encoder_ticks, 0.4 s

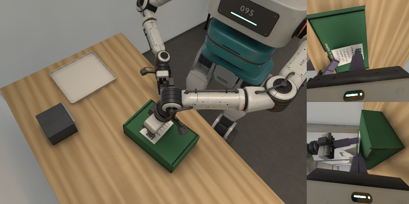R joints 15 48 -59 114 122 16 16, 483 -58 96, 75 64 -14, -19 1 -98, 0. L joints 84 1 -93 53 90 -74 -40, 577 -44 95, 8 -18 -98, 100 -3 9, 0. Torso joints 365. Base. Camera 903 188 947, -43 -31 -85, -64 77 4
2224,2598,1380,3345,3436,2232,2226,0,3009,2058,994,2654,3068,1212,1589,0,365,0,0,2048

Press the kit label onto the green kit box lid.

2232,2604,1377,3349,3445,2228,2224,8,3006,2057,992,2650,3066,1215,1588,0,364,0,0,2048
